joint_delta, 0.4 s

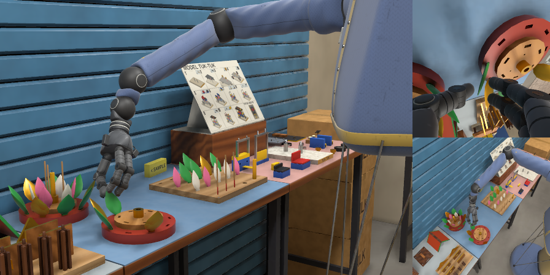R joints 87 40 -111 96 -35 17 3, 786 -56 75, -2 62 -79, -83 43 36, 23, tips 0 -23 176, 15 21 178, -15 22 178. Torso joints 811. Base. Camera 274 1370 503, 16 -97 -19, -99 -16 -1

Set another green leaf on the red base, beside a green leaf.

R557544474535463489471501t500500500i500500500m500500500 T502 B500500500
